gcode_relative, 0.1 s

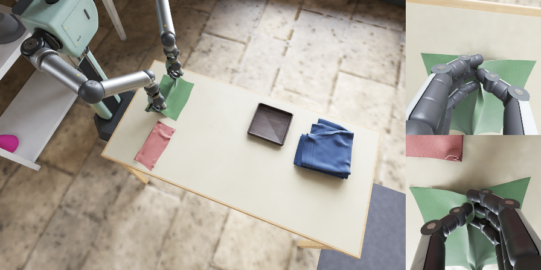R 537 -120 50, 0 -1 -100, -100 1 0, 0, tips 0 -10 144, 23 -1 144, 0 8 148, -23 -2 145. L 537 126 49, 0 -1 -100, 100 0 0, 0, tips 0 12 143, 23 4 144, 0 -5 147, -23 4 144. Base. Camera 1089 -707 1443, -16 34 -93, 93 36 -3

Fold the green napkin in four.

T1 G91 G1 X0.1 Y0.1 Z1.5
T2 G91 G1 X0.3 Y0.0 Z1.8
